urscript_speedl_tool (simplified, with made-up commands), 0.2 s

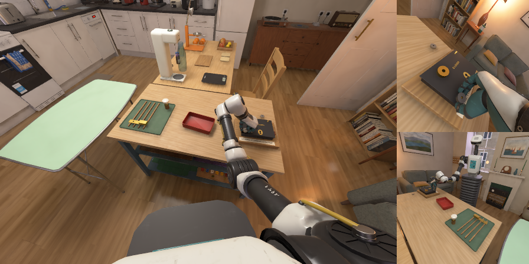R 275 588 485, -1 100 2, 100 1 -7, 24, tips 15 27 124, 23 65 126, 6 66 125, -10 40 66, -22 39 59. Base. Head -8 49. Camera 1425, 0 78 62, 100 0 0

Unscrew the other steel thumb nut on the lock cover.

speedl(in_tool([-0.002, 0.000, -0.001, -0.02, 0.00, 0.60]), a=5)
rq_move(212)
set_thumb([0.000, 0.015, 0.000])
set_index([0.000, -0.013, -0.002])
set_middle([0.000, -0.005, 0.001])
set_ring([0.000, 0.000, 0.000])
set_little([0.000, 0.000, 0.000])
set_base([0.000, 0.000, 0.00])
set_head([0.00, 0.00])
